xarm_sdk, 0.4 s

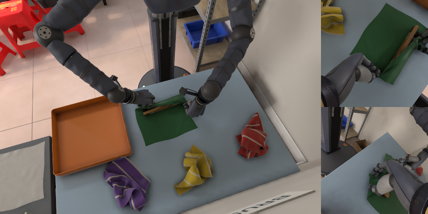R 372 -241 17, -1 2 -100, -18 98 2, 30, tips 15 24 125, 23 69 126, 6 69 126, -10 40 66, -21 40 59. L 451 -44 28, -67 -1 -74, -69 37 62, 0, tips 14 -41 125, 24 -46 124, 7 -49 126, -10 -43 56, -22 -42 51. Base. Camera 829 -262 847, -44 10 -89, 28 96 -3
right.set_servo_cartesian([371.8, -241.1, 17.5, 178.8, -0.1, -169.4])
right.set_gripper_position(262)
right.move_thumb(15.0, 24.5, 124.6)
right.move_index(23.4, 69.3, 125.5)
right.move_middle(6.4, 68.8, 125.8)
right.move_ring(-9.7, 39.9, 66.2)
right.move_little(-21.1, 39.6, 59.1)
left.set_servo_cartesian([451.1, -43.7, 27.8, 140.0, -14.6, -106.2])
left.set_gripper_position(0)
left.move_thumb(14.3, -40.8, 124.6)
left.move_index(24.1, -46.1, 124.3)
left.move_middle(7.2, -48.6, 126.4)
left.move_ring(-10.0, -42.9, 55.9)
left.move_little(-22.1, -42.1, 50.7)
base.move(0.0, 0.0, 0.0)

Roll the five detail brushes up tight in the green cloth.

right.set_servo_cartesian([371.7, -241.1, 15.2, 178.8, -0.1, -169.4])
right.set_gripper_position(127)
right.move_thumb(15.0, 32.4, 124.6)
right.move_index(23.4, 60.9, 125.5)
right.move_middle(6.4, 59.6, 125.8)
right.move_ring(-9.8, 39.8, 66.2)
right.move_little(-21.8, 39.3, 59.2)
left.set_servo_cartesian([451.2, -43.6, 27.8, 140.0, -14.6, -106.2])
left.move_thumb(16.0, -53.0, 119.9)
left.move_index(22.3, -42.0, 123.0)
left.move_middle(5.7, -41.2, 122.3)
left.move_ring(-9.7, -43.2, 55.6)
left.move_little(-21.7, -42.1, 50.6)
